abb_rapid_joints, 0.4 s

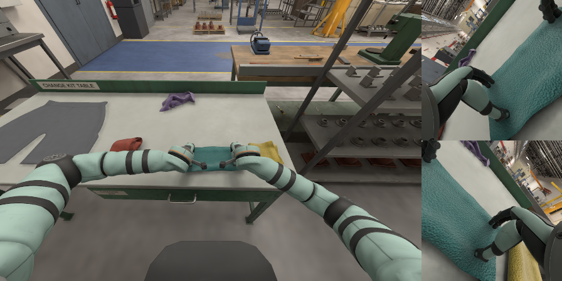R joints 39 32 -45 111 38 -100 91, 503 -102 224, 13 0 -99, 99 0 13, 58, tips 13 0 103, 18 70 105, 3 70 105. L joints 62 43 -74 112 47 -94 117, 498 87 225, 13 0 -99, -99 0 -13, 61, tips 13 2 103, 18 -72 105, 3 -71 105. Torso joints 245. Base. Head 0 42. Camera 140 0 751, 66 0 -76, 0 -100 0
T_ROB_R: MoveAbsJ [39.0,31.8,-45.2,111.1,38.2,-100.1,91.2], vmax, fine, tool0;
T_ROB_R: g_MoveTo 57.5;
T_ROB_R: Set_thumb [12.8,0.2,103.2];
T_ROB_R: Set_index [17.9,70.2,105.2];
T_ROB_R: Set_middle [3.4,70.4,105.4];
T_ROB_L: MoveAbsJ [62.4,43.0,-74.2,111.7,47.3,-94.5,116.9], vmax, fine, tool0;
T_ROB_L: g_MoveTo 60.7;
T_ROB_L: Set_thumb [12.5,1.7,103.5];
T_ROB_L: Set_index [17.8,-71.7,105.1];
T_ROB_L: Set_middle [3.2,-71.4,105.3];
Set_torso [244.8];
Set_base [0.0,0.0,0.0];
Set_head [0.1,41.9];

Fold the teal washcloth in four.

T_ROB_R: MoveAbsJ [40.4,32.1,-45.7,109.5,39.6,-99.4,91.2], vmax, fine, tool0;
T_ROB_R: g_MoveTo 74.3;
T_ROB_R: Set_thumb [12.7,-8.6,102.9];
T_ROB_R: Set_index [17.9,78.0,105.3];
T_ROB_R: Set_middle [3.3,78.1,105.4];
T_ROB_L: MoveAbsJ [63.8,42.8,-75.0,110.0,48.4,-92.8,116.0], vmax, fine, tool0;
T_ROB_L: g_MoveTo 75.5;
T_ROB_L: Set_thumb [13.6,8.4,102.9];
T_ROB_L: Set_index [17.9,-79.6,105.1];
T_ROB_L: Set_middle [3.2,-79.3,105.4];
Set_base [-0.1,0.0,0.0];
Set_head [-0.1,41.9];
